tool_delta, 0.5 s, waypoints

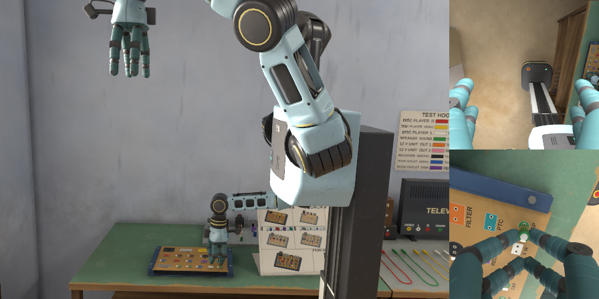R -12 642 1301, -4 100 -3, 28 -2 -96, 7, tips 19 -11 130, 19 11 130, -19 5 128, -19 -5 128. L -191 -28 772, 0 100 0, -4 0 100, 112, tips 19 66 131, 19 -66 131, -19 -66 131, -19 66 131. Base. Camera 702, 1 17 99, 100 -3 0

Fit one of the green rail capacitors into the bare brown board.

R500499504500500500493t500513494i500477488m500486492r500515492 L500500500500500500500 B500500500
